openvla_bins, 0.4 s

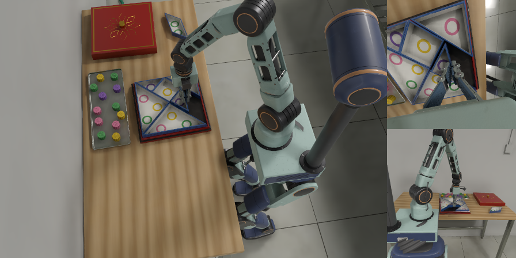R -33 -128 1575, 1 48 88, 98 -18 8, 3. Base. Camera 1378, -1 -48 -88

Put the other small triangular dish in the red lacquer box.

129 132 135 128 128 128 0 128 128 128
